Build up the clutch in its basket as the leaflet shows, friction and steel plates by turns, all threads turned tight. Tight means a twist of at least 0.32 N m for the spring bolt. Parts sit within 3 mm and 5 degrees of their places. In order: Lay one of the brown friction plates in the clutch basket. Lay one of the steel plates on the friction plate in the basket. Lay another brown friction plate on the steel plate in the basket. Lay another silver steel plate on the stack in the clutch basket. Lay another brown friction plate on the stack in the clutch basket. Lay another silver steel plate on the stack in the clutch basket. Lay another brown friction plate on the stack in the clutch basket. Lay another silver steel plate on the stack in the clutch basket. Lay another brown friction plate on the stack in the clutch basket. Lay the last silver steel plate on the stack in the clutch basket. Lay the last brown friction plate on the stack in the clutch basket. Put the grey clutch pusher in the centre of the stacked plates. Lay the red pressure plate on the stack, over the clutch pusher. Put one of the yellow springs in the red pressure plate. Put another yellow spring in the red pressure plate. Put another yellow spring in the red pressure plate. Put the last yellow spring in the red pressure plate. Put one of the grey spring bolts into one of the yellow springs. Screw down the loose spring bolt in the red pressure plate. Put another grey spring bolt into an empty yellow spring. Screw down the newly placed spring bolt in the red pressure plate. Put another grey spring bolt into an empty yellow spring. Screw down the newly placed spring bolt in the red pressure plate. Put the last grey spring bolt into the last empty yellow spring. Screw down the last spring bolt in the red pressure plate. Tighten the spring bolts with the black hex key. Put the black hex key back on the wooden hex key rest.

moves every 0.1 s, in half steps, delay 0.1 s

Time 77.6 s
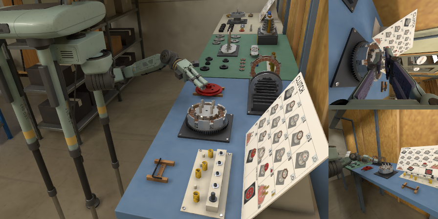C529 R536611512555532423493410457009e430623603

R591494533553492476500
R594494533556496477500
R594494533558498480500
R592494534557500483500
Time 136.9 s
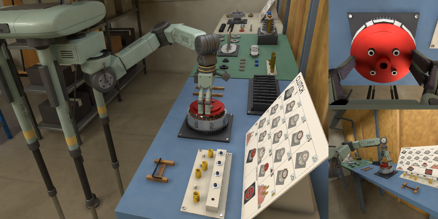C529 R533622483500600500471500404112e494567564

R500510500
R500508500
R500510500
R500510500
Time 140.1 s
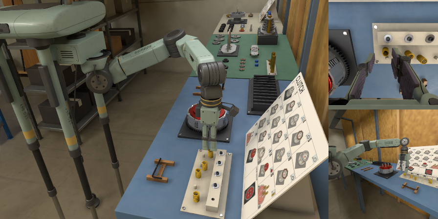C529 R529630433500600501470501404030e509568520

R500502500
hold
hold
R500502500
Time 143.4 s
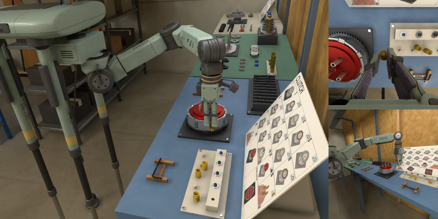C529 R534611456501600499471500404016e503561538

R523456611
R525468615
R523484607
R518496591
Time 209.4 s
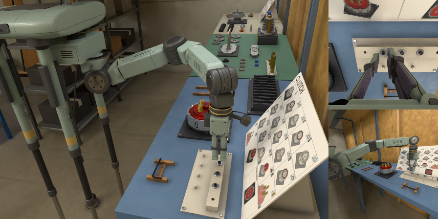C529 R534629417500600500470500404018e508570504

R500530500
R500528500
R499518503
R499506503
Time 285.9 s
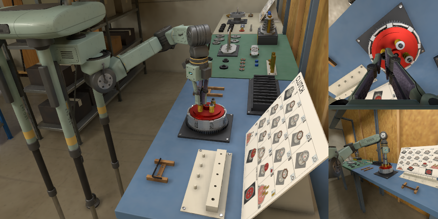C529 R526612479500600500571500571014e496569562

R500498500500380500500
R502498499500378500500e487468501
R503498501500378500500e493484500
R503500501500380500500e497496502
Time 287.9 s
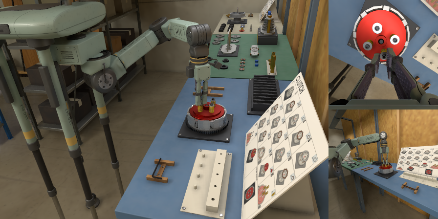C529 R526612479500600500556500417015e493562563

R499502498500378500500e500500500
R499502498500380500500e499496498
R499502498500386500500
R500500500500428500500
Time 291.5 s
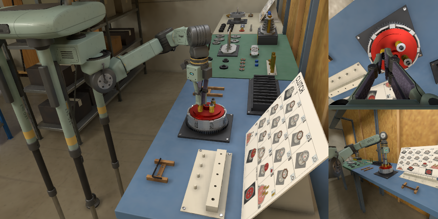C529 R526612479500600500579500561007e498573562

R502498499500388500500
R502498499500378500500
R502498499500378500500
R502500499500378500500
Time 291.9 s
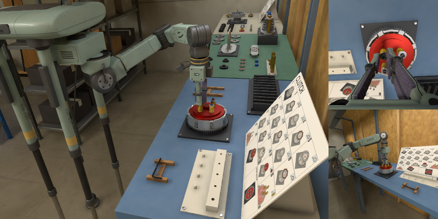C529 R526612479500600500514500599015e495565562

R502500499498378501500e491480501
R501500502498380501500e497494502
R501500502500380500500e501504502
R501500502500378500500e498498501
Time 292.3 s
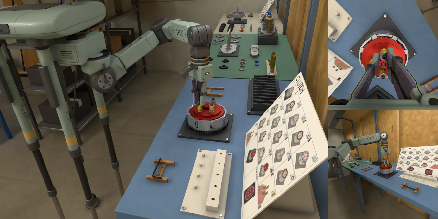C529 R526612479500600500432500573015e494562562

R501500502500380500500e499502503
R502500503500380500500e497496502
R501500502500380500500e498500501
R499500503500378500500e501504502
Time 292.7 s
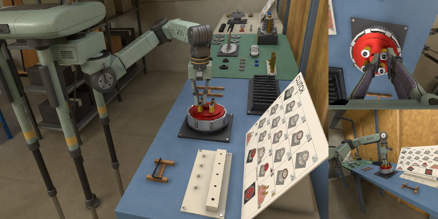C529 R527612479500600500400500494015e493562562

R498500501500378500500e499500503
R498500501500380500500e500500500
R498500501500380500500e497496502
R498500501500380500500e501506502
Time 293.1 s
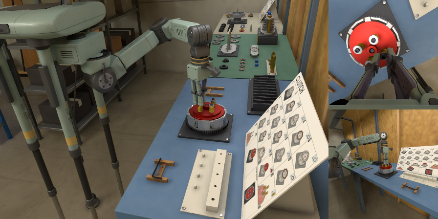C529 R526612479500600500441500419015e493562563

R498500501500378500500e498496501
R497500499500378500500e502502499
R497500499500380500500e499496498
R499500498500380500500e502504499
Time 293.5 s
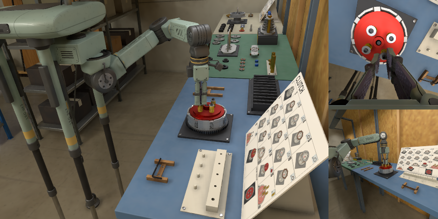C529 R526612479500600500526500403015e493562563

R500500500500378500500e499496498
R499502498500382500500e502502499
R499502498500380500500
R499502498498384501500e486472496
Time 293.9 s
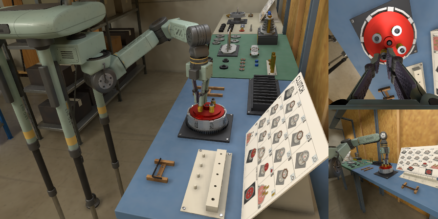C529 R526612479500600500591500459015e492561562

R500500500500428500500
hold
R502500499500496500500
R500500500
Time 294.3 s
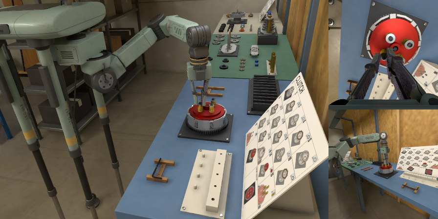C529 R526612479500600500600500501015e491558562

R500500500500508500491
R500500500500550500500
R500500500500594500500
R501500502500618500500
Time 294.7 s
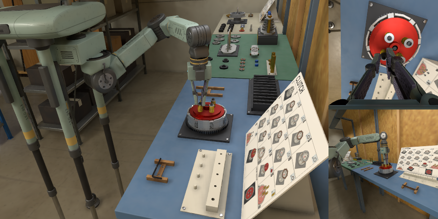C529 R526612479500600500597500477007e492561562

R501502502500620500500e523552503
R501502502500620500500
R501502502500620500500
R501502502500622500500e504512500
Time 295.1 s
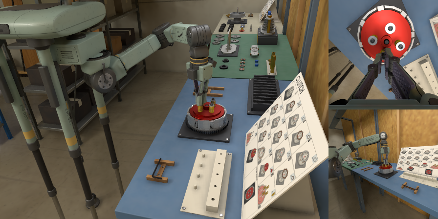C529 R526612479500600500545500411005e497571563

R503502501500620500500
R503502501500622500500e499494498
R502502499500624500500
R502502499502622499500e497490499
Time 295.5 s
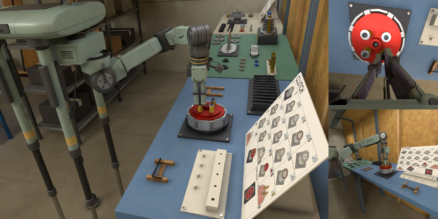C529 R526612479500600499459499409005e497571563

R502502499502620499500
R502502499500622500500e499496498
R502502499500622500500e500500500
R501502497500622500500e497492499
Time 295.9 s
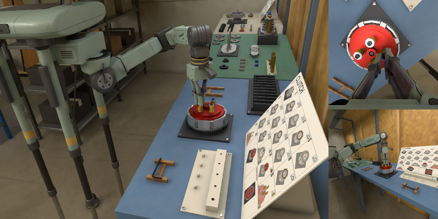C529 R527612479500600500404500473005e497571562

R501502497500622500500e500500500
R499502498500622500500e502502499
R499502498500622500500e502502499
R499502498500620500500e503508498
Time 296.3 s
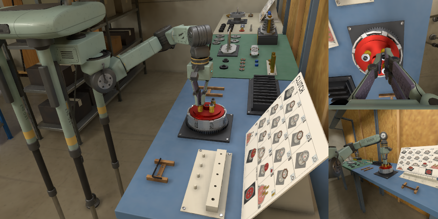C529 R527612479500600500418500558005e497571562

R499502498500620500500e500500500
R499502498500620500500e500500500
R497502499500620500500e497494502
R497502499500624500500
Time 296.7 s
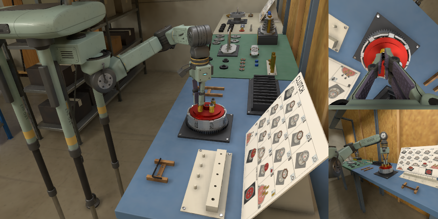C529 R526612479500600500492500600005e497571562

R498502501500624500500e498498501
R498502501500620500500e499500503
R498502501500604500509
R500500500500524500500
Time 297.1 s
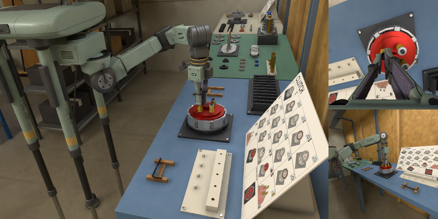C529 R526612479500600500577500564006e498572562

R500500500500434500500
R502500499500388500500
R502498499500378500500e481454499
R502498499500378500500
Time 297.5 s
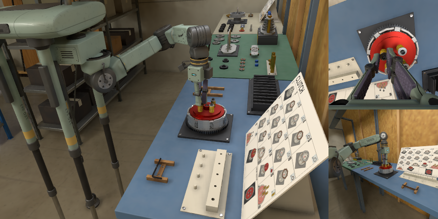C529 R526612479500600500535500594015e495566562

R502498499500378500500e487472501
R503500501497380499500e494488501
R503500501497380499500e500506504
R501500502500378500500e498498501
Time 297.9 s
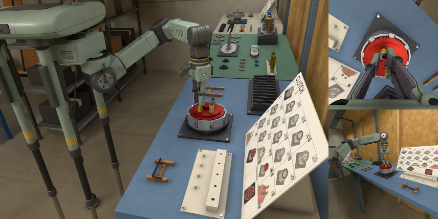C529 R527612479500600500440500580015e493562562

R501500502500380500500e502502499
R501500502500378500500e497494502
R499500503498380501500e499502503
R499500503500378500500e498498501
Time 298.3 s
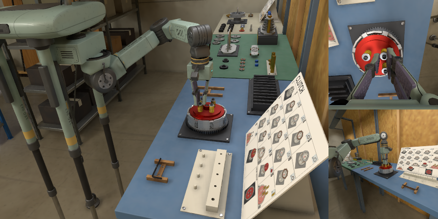C529 R527612479500600500401500516015e493562562

R501500502500378500500e501506502
R498500501500380500500e497496502
R498500501500378500500e499502503
R498500501500378500500e501502502
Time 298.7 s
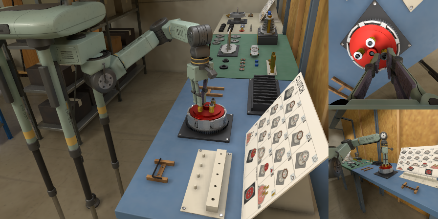C529 R527612479500600500425500434015e493562563

R498500501500378500500e501504502
R498500501500380500500e498498501
R498500501500378500500e498498501
R497500499500380500500e501504502
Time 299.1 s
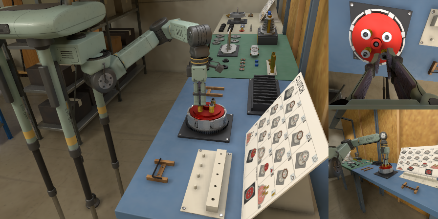C529 R526612479500600500505500400015e493562563

R499500498500380500500e500500500
R499502498500380500500e500500500
R499502498500378500500e497492499
R499502498500380500500
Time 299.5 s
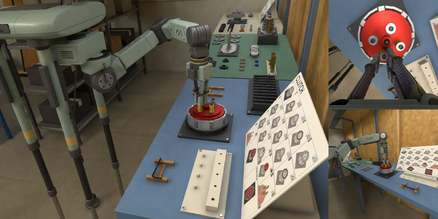C529 R526612479500600500580500440015e493562563

R499500498500386500500e495488499
R500500500500428500500e504510500
R502502499498470501500
hold
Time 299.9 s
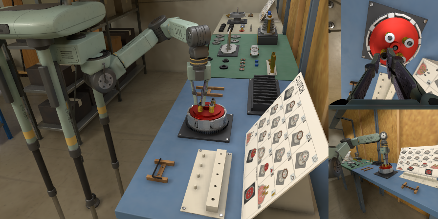C529 R526612479500600500600500501015e492561562

hold
R500500500500550500492
R501500502500600500500
R501500502500620500500
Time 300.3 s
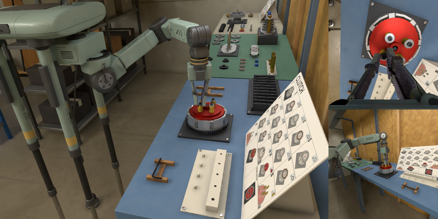C529 R526612479500600500598500478014e494564563

R501500502500622500500e519546501
R501500502502622499500e513532499
R501502502502622499500e504512500
R501502502500620500497e503508501
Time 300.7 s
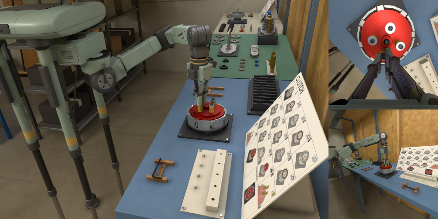C529 R526612479500600500535500406006e497571562

R503502501500622500500e500500500
R503502501500620500500e500500500
R502502499500622500500e498496501
R502502499500620500500
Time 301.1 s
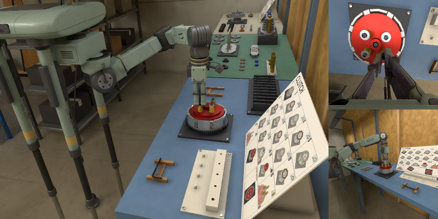C529 R526612479500600500460500408005e497571562

R502502499500622500500e498496501
R502502499500624500500
R502502499500622500500e497492499
R501502497500620500500
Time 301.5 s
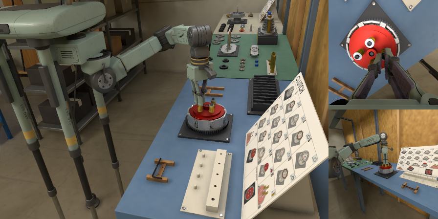C529 R527612479500600500403500475005e497571562

R501502497500618500500e499494498
R499502498500622500500e501498497
R499502498502620499500e502504499
R499502498500620500500e502502499
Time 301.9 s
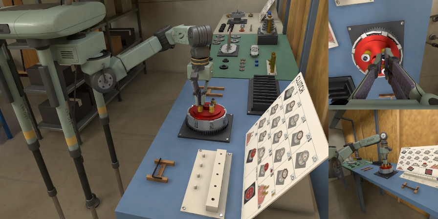C529 R527612479500600500425500566005e497571562

R499502498500624500500e500500500
R497502499500622500500e498496501
R497502499500620500500e502504499
R497502499500622500500e498496501
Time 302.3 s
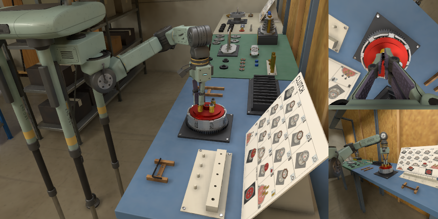C529 R526612479500600500492500600005e497571562

R498502501500624500500
R498502501500622500500e507522500
R498502501500604500509
R500500500500522500500
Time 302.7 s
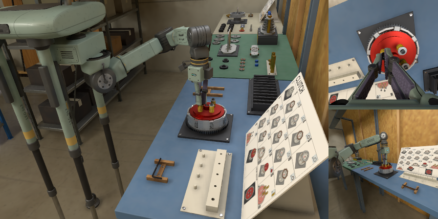C529 R526612479500600500572500570005e498574562

R500498500500436500500
R502500499500388500500
R502498499500380500500
R502500499500380500500
